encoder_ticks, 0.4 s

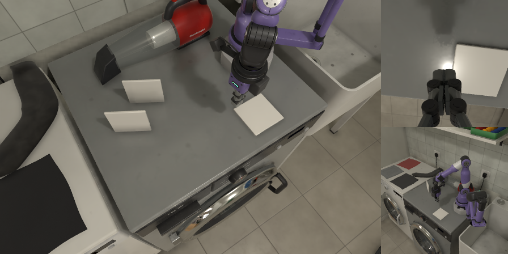R joints -3 -3 135 5 50 -56, 210 -6 84, -3 -6 -100, -82 57 -1, 0. Camera 573 -28 615, -45 -12 -88, -22 98 -2
2019,2014,3579,2104,2617,1407,0

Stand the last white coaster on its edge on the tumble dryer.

1974,2084,3655,2029,2467,1625,0
